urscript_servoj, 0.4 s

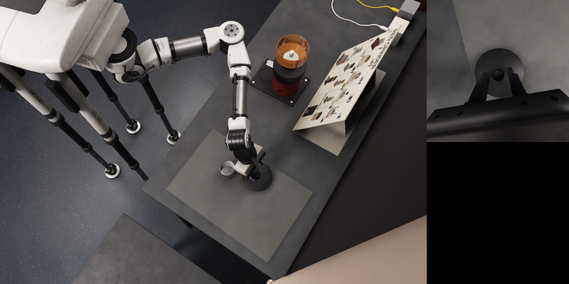R joints -41 88 98 113 -68 -73 -60, 745 -144 45, 32 -9 -94, -28 -96 0, 38. Torso joints 634. Base. Camera 834 -534 1324, -20 33 -92, 94 34 -8
servoj([-0.7136, 1.5373, 1.7056, 1.9807, -1.1867, -1.2799, -1.0543])
rq_move(168)
set_torso([0.634])
set_base([0.000, 0.000, 0.0000])

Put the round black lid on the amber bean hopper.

servoj([-0.7114, 1.5202, 1.7228, 1.9745, -1.1644, -1.2713, -1.0563])
rq_move(255)
set_base([0.000, 0.000, -0.0001])
